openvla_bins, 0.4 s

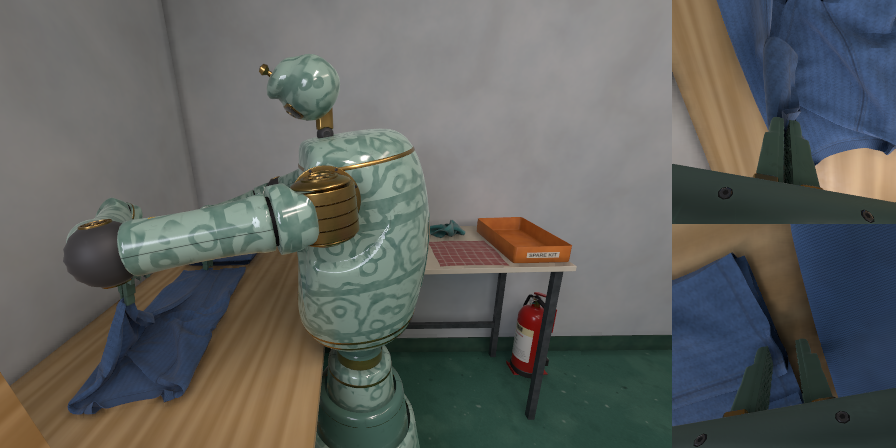R -514 165 1277, -14 93 33, 14 -31 94, 24. L -500 179 764, -15 91 37, 89 29 -35, 4. Base. Camera 1357, -4 -95 -31

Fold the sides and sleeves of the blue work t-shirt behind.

129 106 114 126 137 130 62 128 128 128 128 128 128 12 128 128 128
